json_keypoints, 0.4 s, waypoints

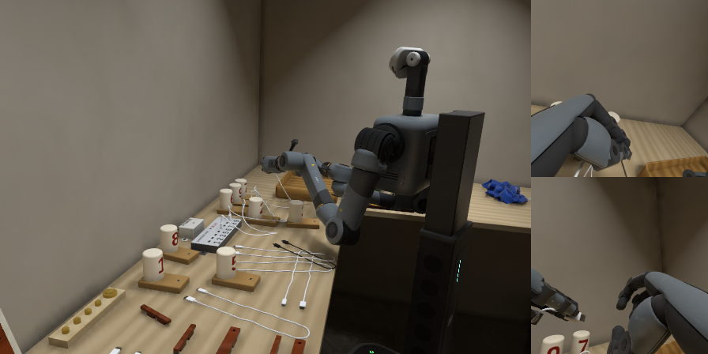R 549 -22 191, 80 38 -46, 59 -41 70, 12, tips 17 26 108, 26 66 109, 6 43 75, -13 40 67. L 586 60 204, 37 -82 -45, -91 -41 0, 0, tips 17 -37 124, 23 -47 124, 6 -52 126, -14 -43 57. Base. Camera -449 1367 607, 62 -74 -26, -76 -65 3
{"right": {"points": [452.6, -67.6, 246.4, 539.6, -15.8, 180.1, 558.4, -28.7, 202.2], "thumb": [16.9, 26.5, 107.6], "index": [25.7, 65.9, 108.7], "middle": [5.6, 43.4, 74.5], "ring": [-13.1, 40.3, 66.9]}, "left": {"points": [541.7, 157.9, 257.1, 576.7, 55.9, 203.6, 594.9, 64.1, 203.7], "thumb": [16.9, -36.9, 124.0], "index": [23.5, -47.2, 123.8], "middle": [5.6, -51.9, 125.8], "ring": [-13.6, -43.0, 56.7]}, "base": [0.0, 0.0, 0.000]}

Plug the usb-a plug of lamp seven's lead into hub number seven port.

{"right": {"points": [452.5, -68.2, 245.9, 539.5, -16.4, 179.5, 558.3, -29.4, 201.7], "thumb": [17.0, 26.4, 107.6], "index": [25.9, 66.5, 108.6], "middle": [5.6, 43.6, 73.8], "ring": [-13.3, 40.2, 66.3]}, "left": {"points": [596.9, 231.5, 300.1, 620.2, 148.9, 215.6, 639.6, 154.5, 217.9], "thumb": [20.4, -67.4, 111.0], "index": [22.5, -34.6, 118.2], "middle": [5.6, -34.9, 116.3], "ring": [-13.4, -42.2, 56.2]}}
